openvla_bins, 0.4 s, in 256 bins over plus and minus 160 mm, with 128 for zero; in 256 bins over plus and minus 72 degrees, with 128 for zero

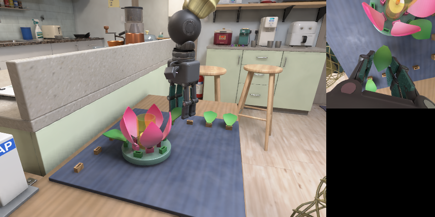R 58 1 614, 1 92 39, -64 -29 71, 42. Base. Camera 331, 1 -93 -37

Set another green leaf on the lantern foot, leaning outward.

116 145 113 128 132 129 91 128 128 128
